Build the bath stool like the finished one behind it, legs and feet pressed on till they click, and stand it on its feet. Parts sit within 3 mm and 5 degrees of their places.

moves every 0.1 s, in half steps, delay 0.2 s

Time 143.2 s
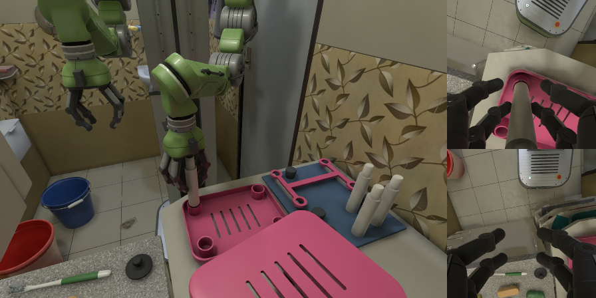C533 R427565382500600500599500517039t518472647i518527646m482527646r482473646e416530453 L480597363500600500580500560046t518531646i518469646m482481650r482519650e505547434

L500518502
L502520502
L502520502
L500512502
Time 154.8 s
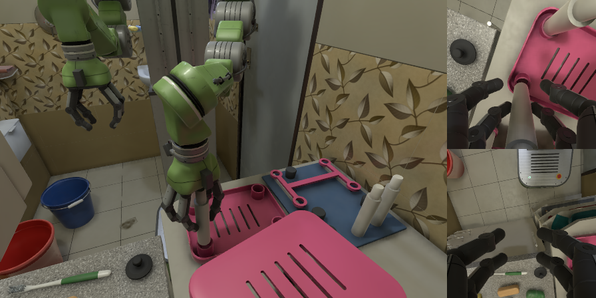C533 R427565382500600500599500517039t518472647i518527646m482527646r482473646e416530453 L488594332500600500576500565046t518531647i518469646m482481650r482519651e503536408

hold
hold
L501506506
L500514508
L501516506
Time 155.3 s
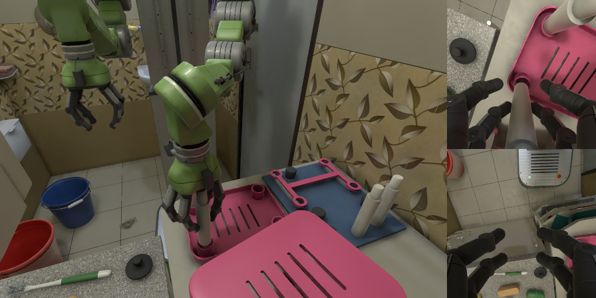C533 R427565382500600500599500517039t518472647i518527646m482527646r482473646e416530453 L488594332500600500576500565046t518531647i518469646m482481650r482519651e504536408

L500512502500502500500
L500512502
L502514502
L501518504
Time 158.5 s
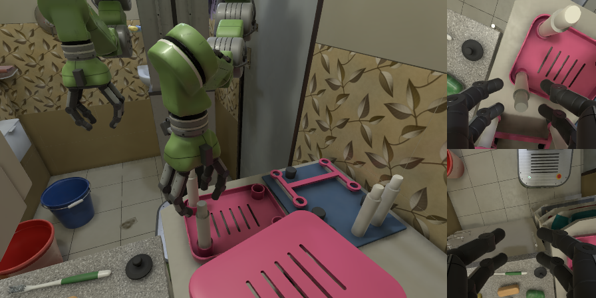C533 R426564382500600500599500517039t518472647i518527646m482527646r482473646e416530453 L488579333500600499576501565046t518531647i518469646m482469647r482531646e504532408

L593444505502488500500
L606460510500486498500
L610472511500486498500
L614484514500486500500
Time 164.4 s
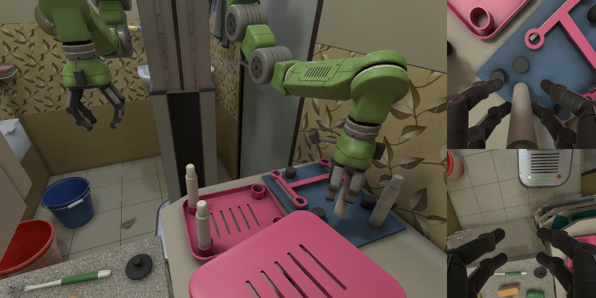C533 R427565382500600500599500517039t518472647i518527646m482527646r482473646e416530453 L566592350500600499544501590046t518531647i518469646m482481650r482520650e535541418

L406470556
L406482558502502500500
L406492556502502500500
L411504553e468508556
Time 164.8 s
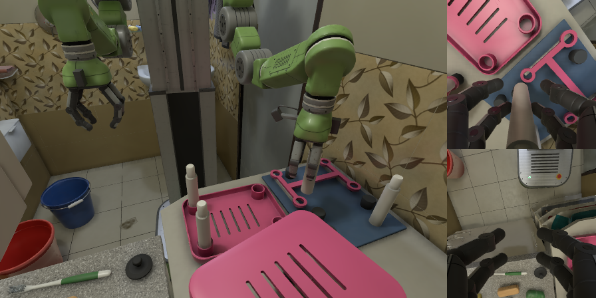C533 R427565382500600500599500517039t518472647i518527646m482527646r482473646e416530453 L547585361501600499545500589046t518531647i518469646m482481650r482520650e525544430

Re500502500 L420514548502502502500e474504556
L434524539e480510547
L448532532e486518538
L462536523e492518529
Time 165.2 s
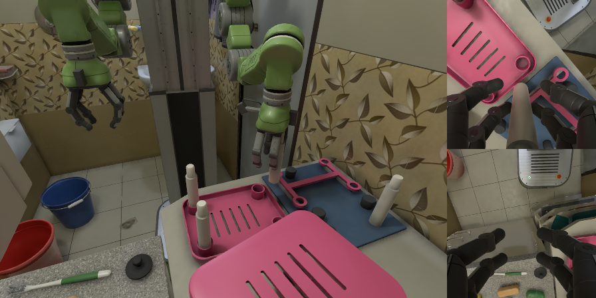C533 R427565382500600500599500517039t518472647i518527646m482527646r482473646e416530453 L529586371501600500546500589046t518531647i518469646m482481650r482520650e518546442

L476534515
L490522508
L497508503
hold
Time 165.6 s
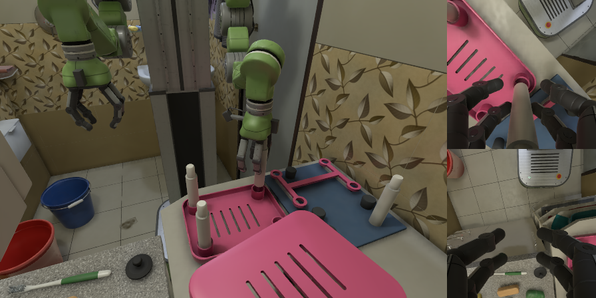C533 R427565382500600500599500517039t518472647i518527646m482527646r482473646e416530453 L522594375500600500546500589046t518531647i518469646m482481650r482520650e516550449

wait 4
L502498502
hold
hold
L500500502
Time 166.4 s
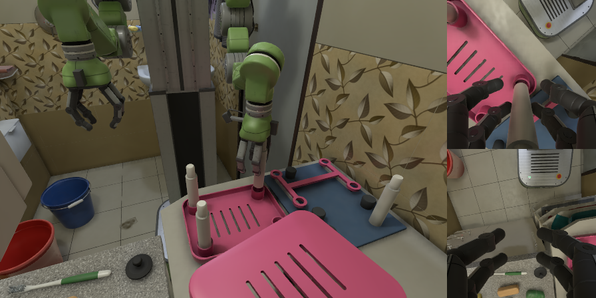C533 R427565382500600500599500517039t518472647i518527646m482527646r482473646e416530453 L522594375500600500546500589046t518531647i518469646m482481650r482520650e516550449

hold
L500504502
L500512502
L500514502
L500512502
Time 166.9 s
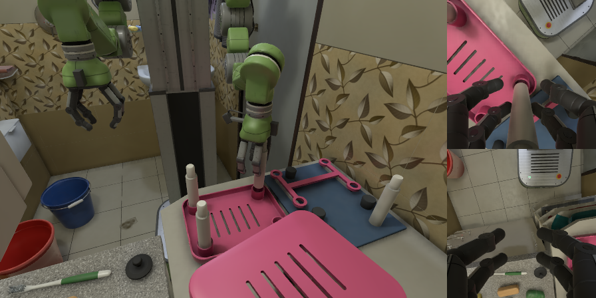C533 R427565382500600500599500517039t518472647i518527646m482527646r482473646e416530453 L522595375500600500546500589046t518531647i518469646m482481650r482520650e516550449

L500510502
L500512502
L500516502
L500518502
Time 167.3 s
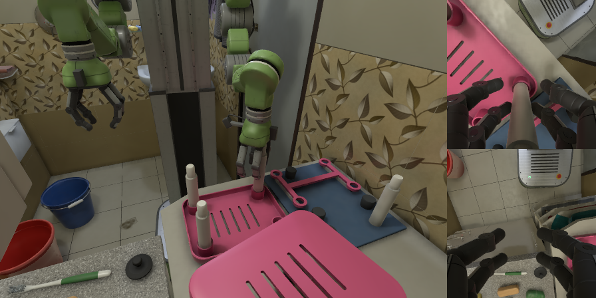C533 R427565382500600500599500517039t518472647i518527646m482527646r482473646e416530453 L522598375500600500546500589046t518531647i518469646m482481650r482520650e516551450

L500520502498502500500
L500522502
L500516502
hold
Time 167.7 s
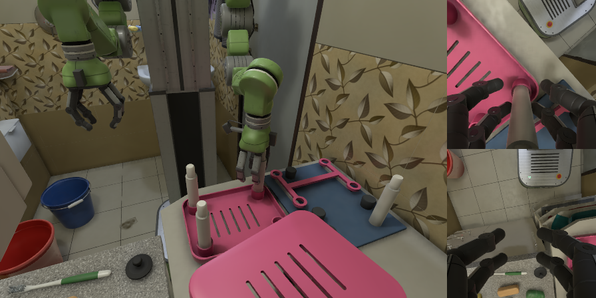C533 R427565382500600500599500517039t518472647i518527646m482527646r482473646e416530453 L522602375500600500547500588046t518531647i518469646m482481650r482520650e515553450

hold
hold
L500506502m500513496r500486496
L500514502m500505499r500495499
L500522502t500501500i500499500m500499500r500501500
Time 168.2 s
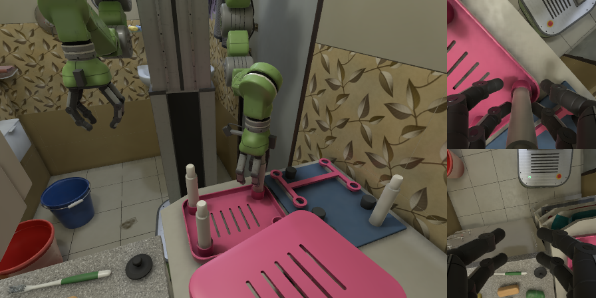C533 R427565382500600500599500517039t518472647i518527646m482527646r482473646e416530453 L522604375500600500547500588046t518531647i518469646m482481650r482520650e515553451

L499530504t500502500i500498500r500501500
L502528502t500503500i500497500m500498500r500502500
L501530504t500503500i500497500m500497500r500502500
L501532506t500505500i500494500m500494499r500504498
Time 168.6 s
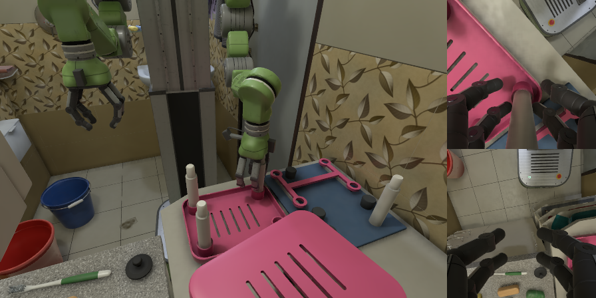C533 R426565382500600500599500517039t518472647i518527646m482527646r482473646e416530453 L522607374501600499547501588049t518532647i518468646m482480650r482522651e515554451

L501534506t500503500i500496500m500493498r500506496
L501536506t500500499i500499500m500491497r500508496
Lt500497500i500502500r500507498
Lt500496500i500504500r500504499
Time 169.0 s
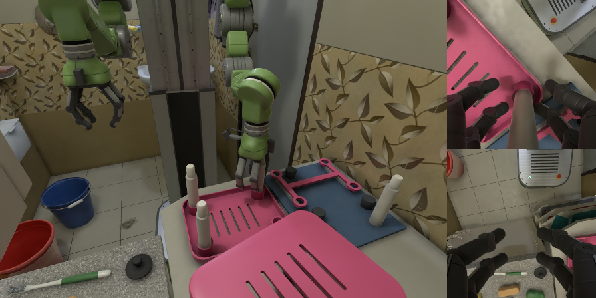C533 R426564383500600499599500517039t518472647i518527646m482527646r482473646e416530453 L522607374501600497547502588058t518537647i518463646m482474649r482527648e515554451

Lt500496500i500505500r500501500
L500530508t500497500
L500500510m500501500
L498462508m500501500r500499500
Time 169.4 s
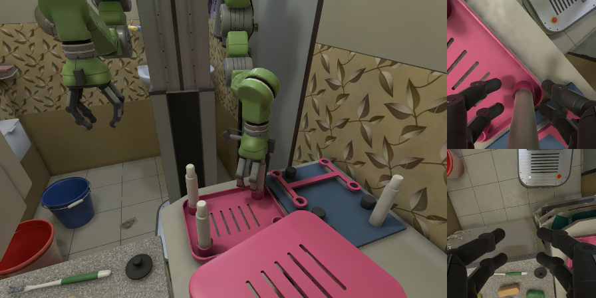C533 R426564383500600499599500517039t518472647i518527646m482527646r482473646e416530453 L522607374501600497547502588049t518532646i518467646m482468647r482532647e515555451

L500422502
L498396502
L497392505
L499396504
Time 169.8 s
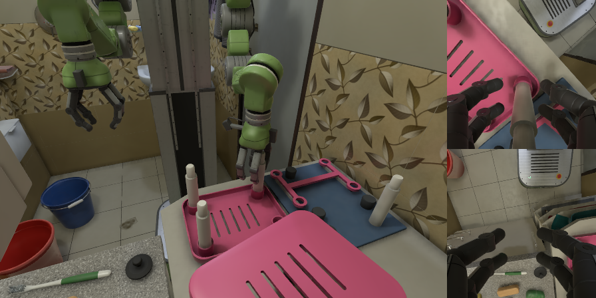C533 R427565381500600500599500517039t518472647i518527646m482527646r482473646e416530453 L522597374500600499547500588047t518531646i518469646m482469647r482531647e515553450

L515406495
L534416483
L561430472
L585442467
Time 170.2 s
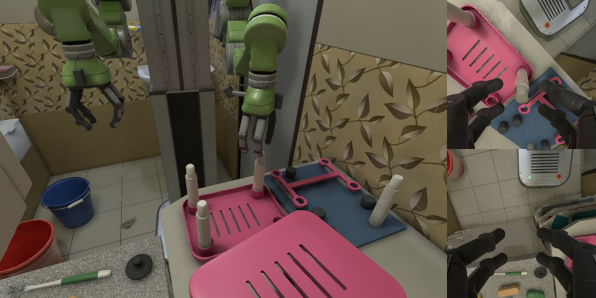C533 R426565382500600500599500517039t518472647i518527646m482527646r482473646e416530453 L524576374500600499547501588047t518531646i518469646m482469647r482531647e516543447

L599456466500502500500
L602470464
L604482463
L608492464
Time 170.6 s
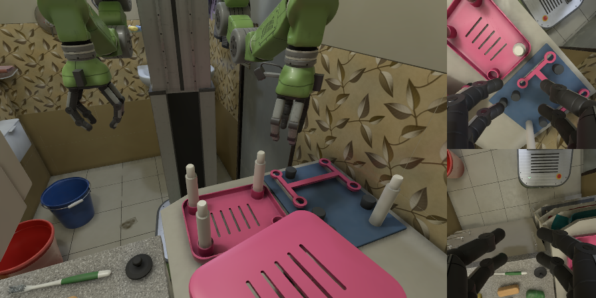C533 R427565382500600500599500517039t518472647i518527646m482527646r482473646e416530453 L542565367499600500548500588047t518531646i518469646m482469647r482531647e521531437

L606502465498502498500
L608512464
L606520463
L602528464
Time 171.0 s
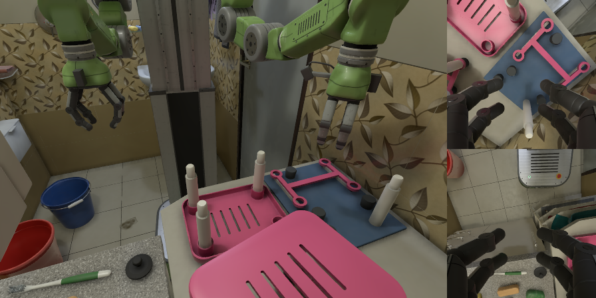C533 R427565382500600500599500517039t518472647i518527646m482527646r482473646e416530453 L564564359499600500548500588047t518531646i518469646m482469647r482531647e531527426

L593536469
L581542474498502498500
L562544478
L544540485
